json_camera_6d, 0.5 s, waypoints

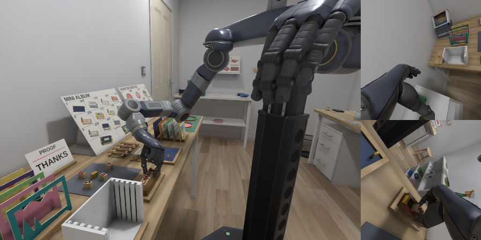R -102 175 629, -12 97 -21, 97 7 -22, 9, tips 15 30 124, 15 63 125, 6 45 63, -10 43 56, -22 42 51. L 152 -43 261, -1 96 26, 84 -13 53, 96, tips 15 12 123, 21 -106 124, 4 -106 125, -13 -107 122, -28 -104 102. Base. Camera 384, 2 -97 -26
{"right": {"position": [-0.102, 0.175, 0.629], "rotation": [0.195, 0.228, 0.954, 0.974, 0.072, -0.217], "gripper": 0.009, "thumb": [0.015, 0.030, 0.124], "index": [0.015, 0.063, 0.125], "middle": [0.006, 0.045, 0.063], "ring": [-0.010, 0.043, 0.056], "little": [-0.022, 0.042, 0.051]}, "left": {"position": [0.152, -0.043, 0.261], "rotation": [-0.546, -0.229, 0.806, 0.838, -0.134, 0.530], "gripper": 0.096, "thumb": [0.015, 0.012, 0.123], "index": [0.021, -0.106, 0.124], "middle": [0.004, -0.106, 0.125], "ring": [-0.013, -0.107, 0.122], "little": [-0.028, -0.104, 0.102]}, "base": [0.000, 0.000, 0.000]}

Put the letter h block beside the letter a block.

{"right": {"position": [-0.102, 0.175, 0.629], "rotation": [0.195, 0.229, 0.954, 0.974, 0.072, -0.216], "gripper": 0.018, "thumb": [0.015, 0.024, 0.124], "index": [0.015, 0.069, 0.125], "middle": [0.006, 0.044, 0.068], "ring": [-0.010, 0.042, 0.059], "little": [-0.022, 0.040, 0.054]}, "left": {"position": [0.152, -0.043, 0.261], "rotation": [-0.546, -0.229, 0.806, 0.838, -0.135, 0.529], "gripper": 0.096, "thumb": [0.015, 0.012, 0.123], "index": [0.021, -0.106, 0.124], "middle": [0.004, -0.106, 0.125], "ring": [-0.013, -0.107, 0.122], "little": [-0.028, -0.104, 0.102]}, "base": [0.000, 0.000, 0.000]}
